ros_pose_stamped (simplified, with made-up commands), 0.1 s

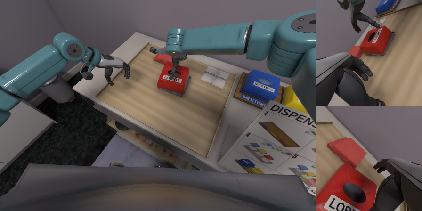R 599 -69 119, 0 0 -100, 91 -41 0, 96, tips 15 -31 112, 21 124 112, 4 124 114. L 514 190 124, 0 0 -100, -62 78 0, 59, tips 14 -5 124, 21 -79 125, 4 -79 126. Base. Camera 122 3 566, 51 2 -86, 4 -100 0
right_pose: {position: {x: 0.5990, y: -0.0692, z: 0.1190}, orientation: {x: -0.839, y: -0.544, z: 0.001, w: 0.000}}
right_gripper: {position: 0.0960}
right_thumb: {thumb_x: 0.0150, thumb_y: -0.0307, thumb_z: 0.1123}
right_index: {index_x: 0.0212, index_y: 0.1239, index_z: 0.1122}
right_middle: {middle_x: 0.0041, middle_y: 0.1244, middle_z: 0.1136}
left_pose: {position: {x: 0.5144, y: 0.1903, z: 0.1235}, orientation: {x: 0.328, y: -0.945, z: 0.001, w: 0.000}}
left_gripper: {position: 0.0585}
left_thumb: {thumb_x: 0.0145, thumb_y: -0.0054, thumb_z: 0.1244}
left_index: {index_x: 0.0210, index_y: -0.0792, index_z: 0.1253}
left_middle: {middle_x: 0.0040, middle_y: -0.0787, middle_z: 0.1256}
base: {forward: 0.0000, left: 0.0000, turn_left: 0.000}

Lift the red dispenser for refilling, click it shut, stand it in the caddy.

right_pose: {position: {x: 0.6027, y: -0.0630, z: 0.1030}, orientation: {x: -0.807, y: -0.591, z: 0.001, w: 0.000}}
right_thumb: {thumb_x: 0.0150, thumb_y: -0.0310, thumb_z: 0.1121}
right_index: {index_x: 0.0211, index_y: 0.1232, index_z: 0.1119}
right_middle: {middle_x: 0.0042, middle_y: 0.1240, middle_z: 0.1134}
left_pose: {position: {x: 0.5144, y: 0.1902, z: 0.1234}, orientation: {x: 0.328, y: -0.945, z: 0.001, w: 0.000}}
left_gripper: {position: 0.0579}
left_thumb: {thumb_x: 0.0145, thumb_y: -0.0055, thumb_z: 0.1245}
left_middle: {middle_x: 0.0041, middle_y: -0.0784, middle_z: 0.1253}
base: {forward: -0.0001, left: 0.0001, turn_left: 0.000}
